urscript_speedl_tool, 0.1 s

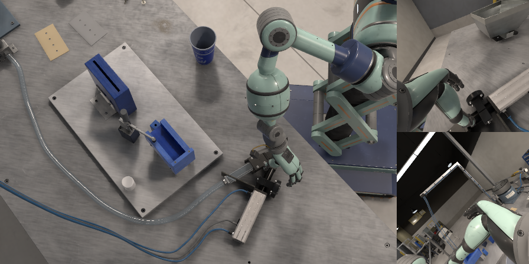R 76 1274 1023, -9 12 -99, -99 -9 8, 96, tips 15 -12 123, 21 106 124, 4 106 125, -13 107 122. L 172 1733 471, -22 97 -10, -83 -13 53, 73, tips 15 -3 125, 21 -91 126, 4 -91 126, -12 -91 122. Camera 1829, -5 94 34, 100 5 0

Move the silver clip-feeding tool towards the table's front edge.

speedl(in_tool([0.000, 0.000, 0.000, 0.00, 0.00, 0.00]), a=5) # right
rq_move(0) # right
set_thumb([0.000, 0.000, 0.000]) # right
set_index([0.000, 0.000, 0.000]) # right
set_middle([0.000, 0.000, 0.000]) # right
set_ring([0.000, 0.000, 0.000]) # right
speedl(in_tool([0.075, 0.035, 0.042, 0.02, 0.12, 0.07]), a=5) # left
rq_move(12) # left
set_thumb([0.000, 0.033, -0.005]) # left
set_index([0.000, -0.018, 0.000]) # left
set_middle([0.000, -0.031, -0.005]) # left
set_ring([0.000, -0.031, 0.001]) # left
